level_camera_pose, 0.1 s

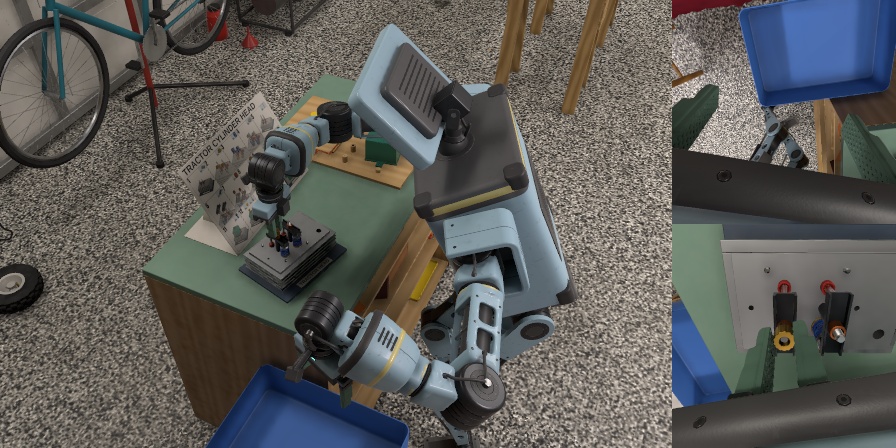R -205 1240 1238, 0 100 0, 46 0 89, 18. L -62 1142 713, 0 100 0, -66 0 75, 110. Base. Camera 1399, -3 70 71, 100 4 0
R449810559500600500546500589018 L484785428500600500434500575110 B500500500

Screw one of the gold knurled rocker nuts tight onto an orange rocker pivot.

R449810560500600500582500557009
